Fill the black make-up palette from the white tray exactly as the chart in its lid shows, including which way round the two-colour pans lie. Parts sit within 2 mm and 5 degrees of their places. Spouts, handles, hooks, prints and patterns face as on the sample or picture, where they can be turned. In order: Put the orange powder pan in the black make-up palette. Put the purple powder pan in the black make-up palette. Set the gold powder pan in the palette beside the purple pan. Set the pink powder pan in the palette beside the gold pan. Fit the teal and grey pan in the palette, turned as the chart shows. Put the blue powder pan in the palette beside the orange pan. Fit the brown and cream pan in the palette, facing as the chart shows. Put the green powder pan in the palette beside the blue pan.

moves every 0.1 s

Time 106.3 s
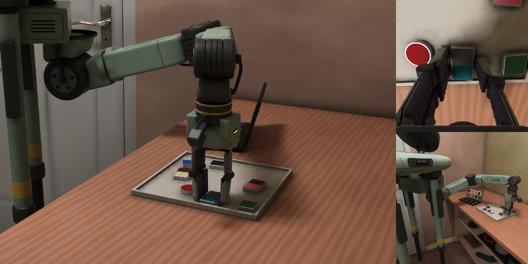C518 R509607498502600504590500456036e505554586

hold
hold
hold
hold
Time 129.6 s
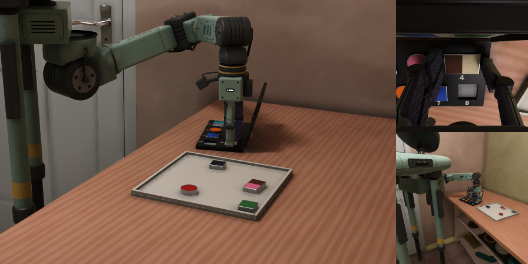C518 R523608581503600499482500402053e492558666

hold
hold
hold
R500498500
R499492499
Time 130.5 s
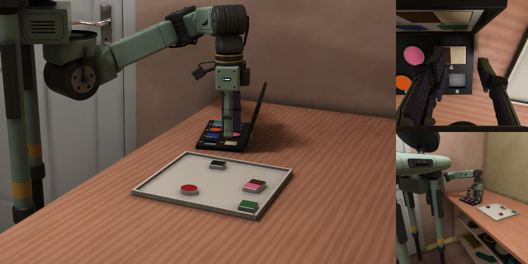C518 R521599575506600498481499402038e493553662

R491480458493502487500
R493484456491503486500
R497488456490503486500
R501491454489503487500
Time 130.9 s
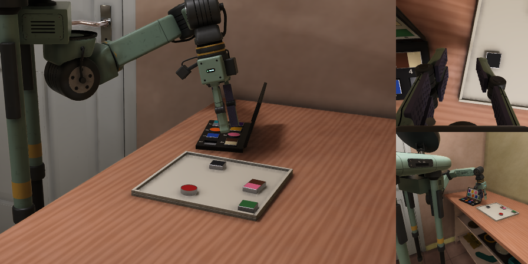C518 R517592556526595485476491403038e496548654

R503494450489504489500
R506497448492504494500
R508498447496504499500e521507458
R509500447500504503500e524515447
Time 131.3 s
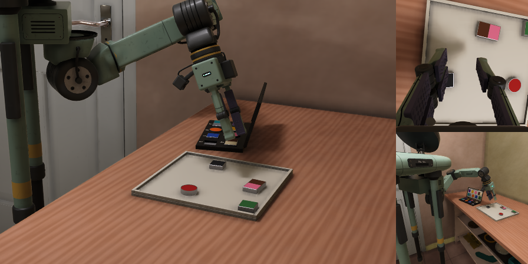C518 R519590533533590473469483406038e503548639

R508502450504504507500e519512443
R508504452508503510500
R507505455511503512500
R507506456512503512500
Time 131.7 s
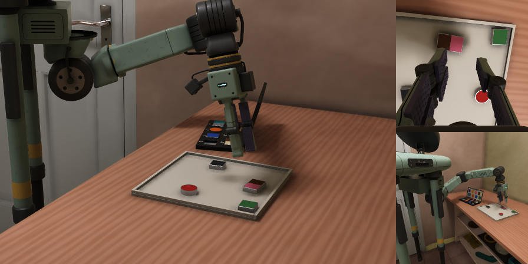C518 R522591511518597483466489406038e508550610

R506508459512502511500
R505513462510502509500
R504517468507502506500e488505451
R503520477e493508469
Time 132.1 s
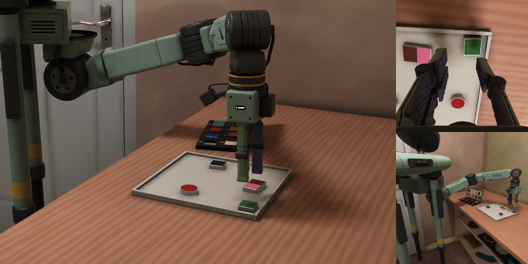C518 R524596494504600498464499407038e503553583

R502517488501501500500e498509487
R501514496
R501509499
hold
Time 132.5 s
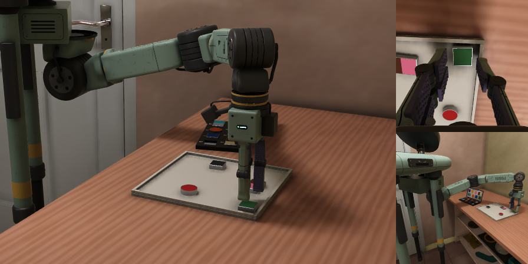C518 R524602491503600499463500407038e503556579

hold
hold
R500501500
R500503500500499501500
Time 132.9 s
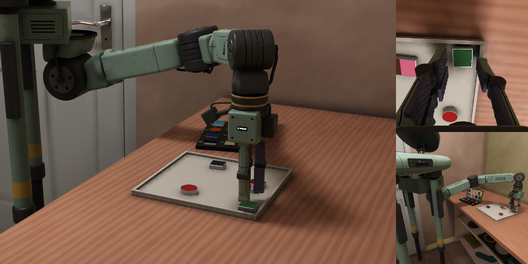C518 R524603491504600499463500407038e503556579

R501505500
R501506499501500502500
R501506499501500502500
R501506499
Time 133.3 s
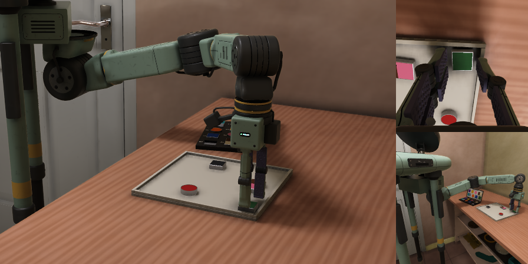C518 R525605491501600500464500407038e503557578

R500505500
R500505500
R500504500
R500503500
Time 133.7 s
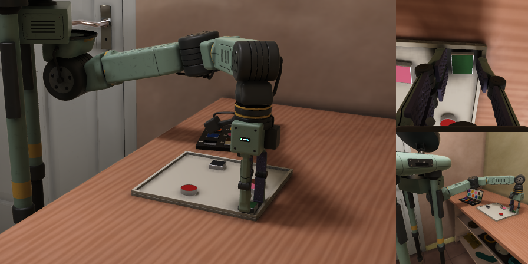C518 R525607491501600500464500407038e503558578

hold
hold
R500501500500500500485
hold
R500500500
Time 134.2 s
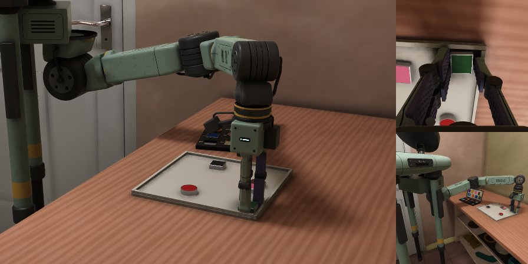C518 R525607491501600499464500407030e503558578

hold
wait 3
R500500500500500500504
R500500500500500500490
R500495500
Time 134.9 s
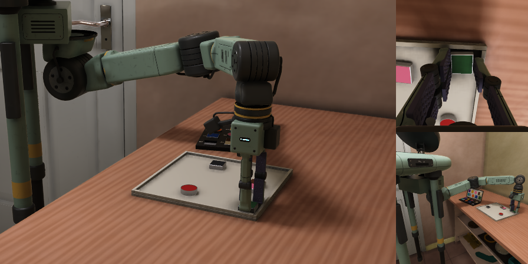C518 R525607491501600499464500407029e503558578

R500489501
R498483509
R497480519500499500500
R495480532500498500500
